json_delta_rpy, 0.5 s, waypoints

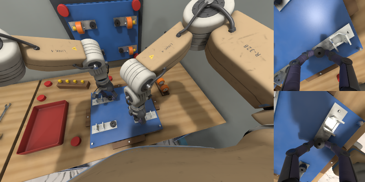R 271 -64 47, 0 0 -100, -88 -47 0, 28, tips 0 -23 146, 0 21 147. L 431 60 48, 0 0 -100, 55 83 0, 27, tips 0 22 146, 0 -21 147. Base. Camera 92 -18 544, 56 -14 -81, -25 -97 0

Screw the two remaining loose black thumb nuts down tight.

{"right": {"position": {"x": 0.2, "y": 0.2, "z": -0.6}, "rotation": {"roll": 0.0, "pitch": 0.1, "yaw": -3.0}, "grip": 0.06, "thumb": {"thumb_x": 0.0, "thumb_y": 42.9, "thumb_z": -28.4}, "index": {"index_x": 0.0, "index_y": -57.0, "index_z": -47.5}}, "left": {"position": {"x": 0.7, "y": 0.1, "z": -0.4}, "rotation": {"roll": 0.0, "pitch": 0.1, "yaw": -2.5}, "grip": 0.05, "thumb": {"thumb_x": 0.0, "thumb_y": -42.5, "thumb_z": -28.8}, "index": {"index_x": 0.0, "index_y": 57.9, "index_z": -48.2}}}
